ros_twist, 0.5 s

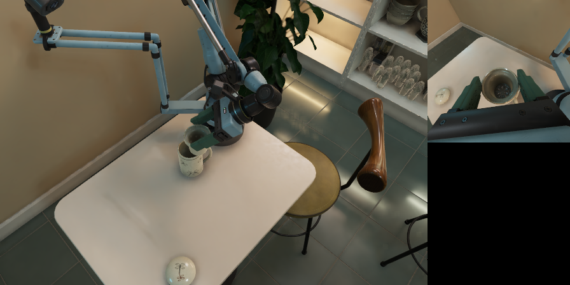R 181 -71 956, 3 -80 -60, -100 -3 0, 72. Camera 688 -32 1610, -59 0 -81, 1 100 0

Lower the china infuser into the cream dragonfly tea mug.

twist: {linear: {x: -0.030, y: -0.041, z: -0.018}, angular: {x: -0.01, y: 0.00, z: -0.06}}
gripper: {position: 0.056}
